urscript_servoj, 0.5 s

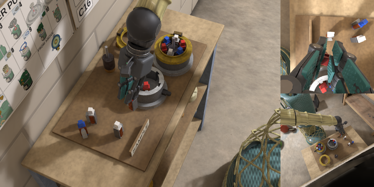R joints 137 15 49 112 -56 -38 14, 662 110 202, 19 29 -94, 85 -53 1, 14. Torso joints 557. Camera 489 718 1105, 13 -56 -82, -99 -15 -5
servoj([2.3912, 0.2636, 0.8623, 1.9583, -0.9812, -0.6551, 0.2417])
rq_move(224)
set_torso([0.557])

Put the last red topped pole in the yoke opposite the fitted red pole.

servoj([2.5658, 0.2796, 0.6745, 2.0751, -0.9918, -0.5729, 0.5592])
rq_move(236)
